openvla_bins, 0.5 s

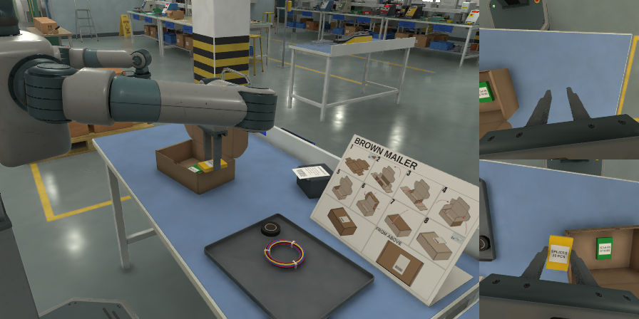R -94 12 1267, -2 90 43, -52 -38 76, 55. L -403 -174 1598, -1 90 43, -69 -32 65, 40. Base. Camera 684, 1 -90 -43

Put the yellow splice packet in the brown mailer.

104 107 179 128 97 112 103 128 128 129 128 128 128 79 128 128 128
